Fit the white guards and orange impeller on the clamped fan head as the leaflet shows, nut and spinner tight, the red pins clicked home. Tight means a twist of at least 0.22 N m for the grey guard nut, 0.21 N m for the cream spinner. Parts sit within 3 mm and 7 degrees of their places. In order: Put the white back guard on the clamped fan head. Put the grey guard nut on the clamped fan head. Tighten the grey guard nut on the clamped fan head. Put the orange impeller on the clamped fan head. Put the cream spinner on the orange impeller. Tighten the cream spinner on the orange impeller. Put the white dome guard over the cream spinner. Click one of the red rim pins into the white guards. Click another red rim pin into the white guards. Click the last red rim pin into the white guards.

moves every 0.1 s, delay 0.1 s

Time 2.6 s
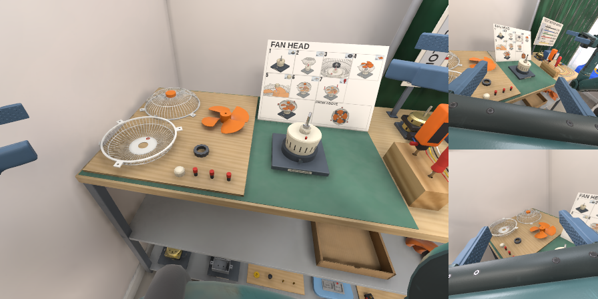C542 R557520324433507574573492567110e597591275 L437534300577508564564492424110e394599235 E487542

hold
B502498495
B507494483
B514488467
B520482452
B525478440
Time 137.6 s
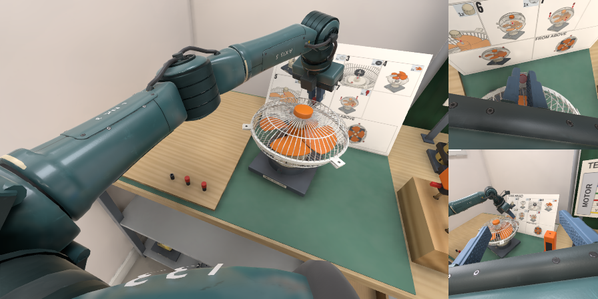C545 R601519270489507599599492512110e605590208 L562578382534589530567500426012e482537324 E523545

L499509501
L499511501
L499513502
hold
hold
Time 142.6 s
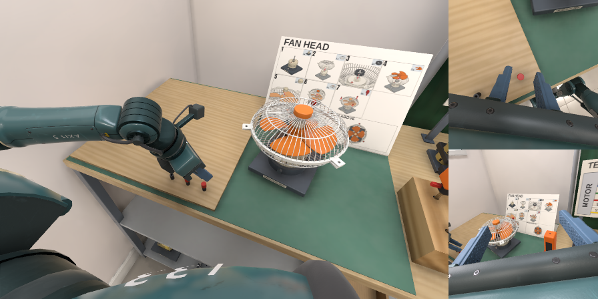C545 R601519270488507599599492512110e605590208 L483598330539589524552500414036e387547307 E523545

hold
hold
hold
L500500501
hold
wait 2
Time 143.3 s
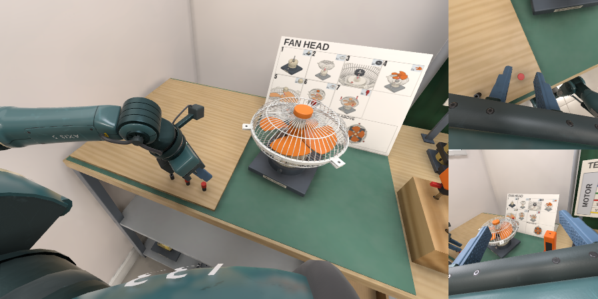C545 R601519270489507599599492512110e605590208 L483598330539589524552500414036e387547307 E523545

L500508500
L500516499500500501500
L500523499
L500525500
L500521500
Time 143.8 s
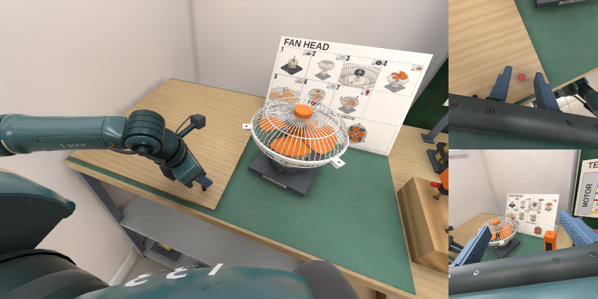C545 R601519270489507599599492512110e605590208 L483605330539589523552500414036e387549307 E523545

L500513500
L500506500
hold
hold
L500500500500500500464
hold
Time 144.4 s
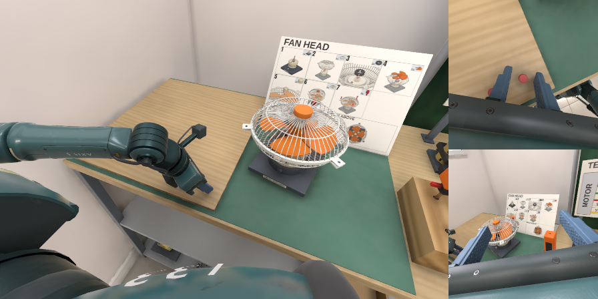C545 R601519270489507599599492512110e605590208 L483610330539589523551500414036e388552307 E523545

hold
hold
hold
hold
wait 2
L500491500
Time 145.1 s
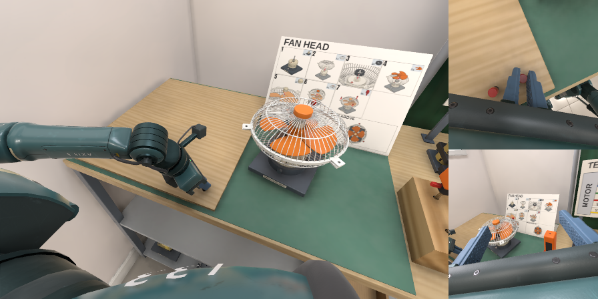C545 R601519270489507599599492512110e605590208 L483610330539589523551500414012e388552307 E523545

L500479500
L503466503500501500500e500487504
L507458506500503500500
L514457512499506500500
L520459518499509500500
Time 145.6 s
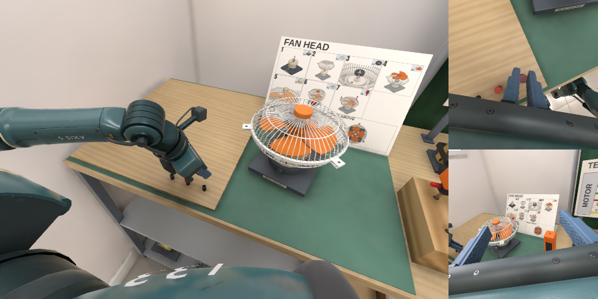C545 R601519270489507599599492512110e605590208 L484597331539589523550501413012e388547308 E523545

L523461523500510500500
L524462524500510500500
L526463525500511500500
L527466525500512500500
L528468528501512499500
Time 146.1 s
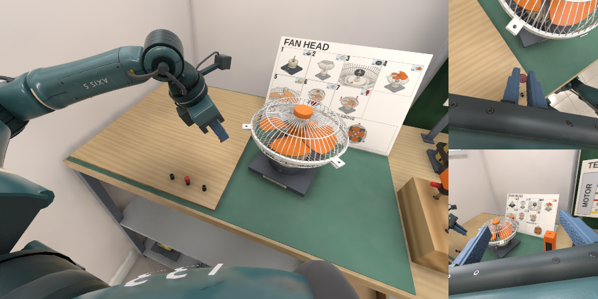C545 R601519270489507599599492512110e605590208 L496577343542590515533500406012e401545320 E523545

L528473528501512499500
L524487524500510499500
L519503519500508499500
L510515511
L503519504501501500500e501504500
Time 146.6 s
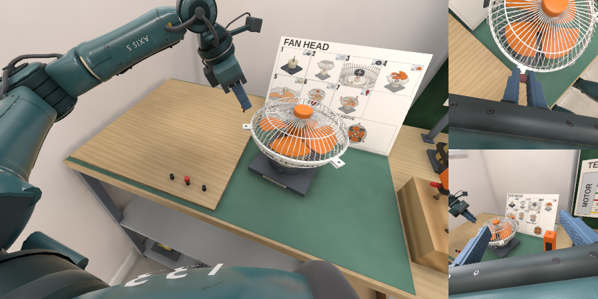C545 R601519270489507599599492512110e605590208 L510567356545589506514499401012e418543329 E523545

L500513501
L500504500
hold
hold
L500506497
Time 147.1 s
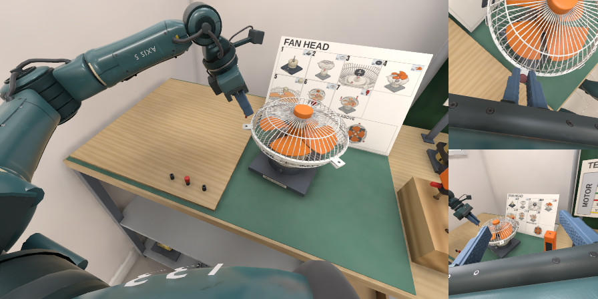C545 R601519270489507599599492512110e605590208 L511572357545589506513500401012e418544328 E523545

L501512495
L501513496
L501510499
L500508500
L500507500
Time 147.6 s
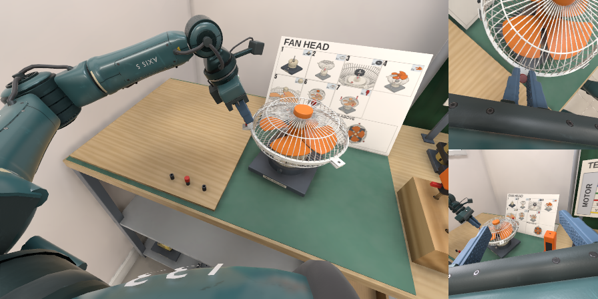C545 R601519270489507599599492512110e605590208 L511577355545589506513500401012e417546328 E523545

hold
hold
hold
L500505501
L500509501
L500513501
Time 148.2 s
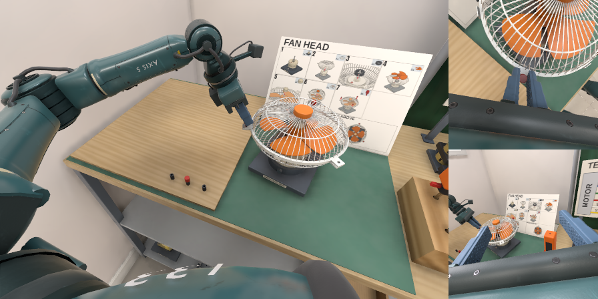C545 R601519270489507599599492512110e605590208 L511578355545589506513500401012e417547328 E523545

L500516501
L500517501
hold
hold
L500517502
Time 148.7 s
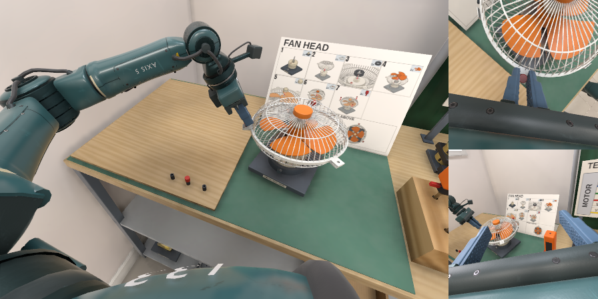C544 R601519270489507599599492512110e605591208 L511579356547588507513501401012e416547328 E523545

L499517503
L498517502
hold
L498517501
L498517500
L499517499
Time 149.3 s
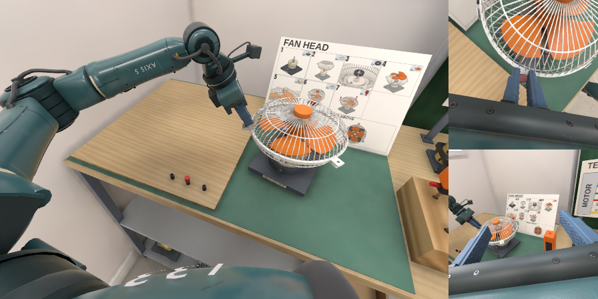C544 R601519270489507599599492512110e605590208 L511579356547588507512501401012e416547328 E523545

hold
L500516499
L501516500
L501516501
L501516502
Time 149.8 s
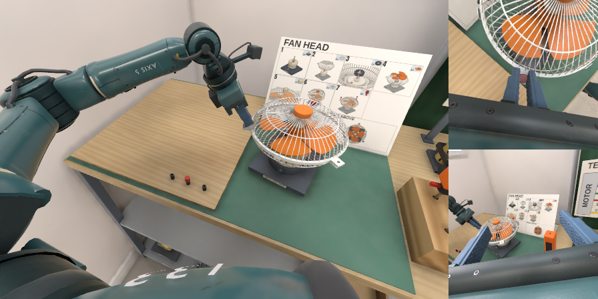C544 R601519270489507599599492512110e605590208 L511579356547588507513501401012e416547328 E523545

L500516501
L499516501
hold
L499517501
hold
L499518501
hold
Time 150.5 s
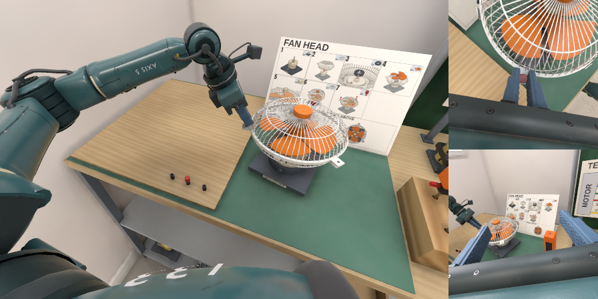C544 R601519270489507599599492512110e605590208 L511579356547588507513501401012e416547328 E523545

hold
L499519501
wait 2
L499515501
L499510501
L499505501
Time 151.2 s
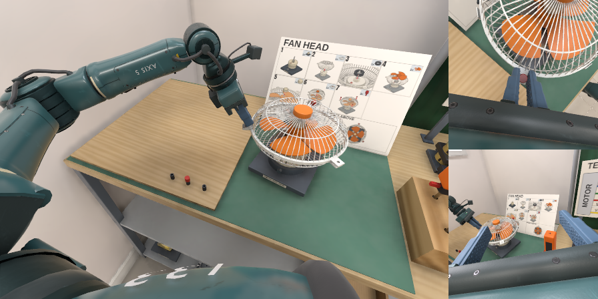C544 R601519270489507599599492512110e605590208 L511579356547588507513501401012e416548328 E523545

L499501500
L499500500
hold
L499499501
L499499502
